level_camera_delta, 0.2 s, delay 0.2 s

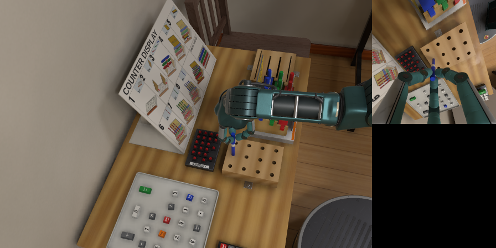R 44 791 502, 0 100 0, 23 0 -97, 8, tips 0 -13 153, 10 6 152, -11 6 153. Base. Camera 936, -9 82 57, 99 11 0

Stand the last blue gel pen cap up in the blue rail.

R503459501500500500492t500516490i480489486m521488485
